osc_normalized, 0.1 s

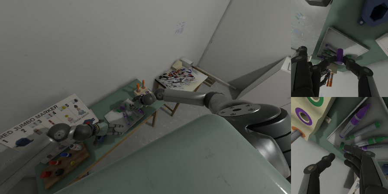R 544 -123 116, 54 31 -78, -80 46 -37, 22, tips 0 -21 145, 23 19 146, 0 19 146, -23 19 146. L 427 92 136, 29 -38 -88, 71 70 -7, 11, tips 0 15 144, 23 -87 141, 0 -13 146, -23 -83 144. Base. Camera 119 -31 807, 52 -25 -82, -43 -90 0

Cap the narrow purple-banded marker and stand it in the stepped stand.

[-0.027, 0.063, -0.014, -0.173, -0.027, 0.241, 0.65, 0.000, 0.000, 0.000, 0.000, 0.000, 0.000, 0.000, 0.000, 0.000, 0.000, 0.000, 0.000, -0.035, -0.007, 0.024, -0.009, 0.009, -0.030, 0.99, 0.000, 0.000, 0.000, 0.000, 0.000, 0.000, 0.000, 0.000, 0.000, 0.000, 0.000, 0.000, 0.000, 0.000, 0.000]
